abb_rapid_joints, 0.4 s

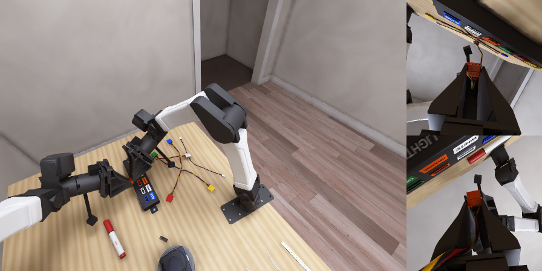R joints 33 22 107 29 19 -44, 297 33 889, -41 86 -29, -89 -29 36, 22. L joints 25 -12 145 -3 41 -16, 286 58 883, 12 -90 -42, 93 25 -26, 23. Camera -90 -37 1444, 60 -31 -74, -47 -88 0
T_ROB_R: MoveAbsJ [32.8,21.6,106.5,28.7,18.7,-43.5], vmax, fine, tool0;
T_ROB_R: g_MoveTo 22.0;
T_ROB_L: MoveAbsJ [25.4,-11.7,144.8,-3.1,40.6,-16.0], vmax, fine, tool0;
T_ROB_L: g_MoveTo 22.5;

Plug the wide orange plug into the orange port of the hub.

T_ROB_R: MoveAbsJ [33.1,21.4,107.6,26.3,18.7,-42.0], vmax, fine, tool0;
T_ROB_L: MoveAbsJ [25.4,-11.7,144.8,-2.8,40.7,-16.0], vmax, fine, tool0;
T_ROB_L: g_MoveTo 12.5;
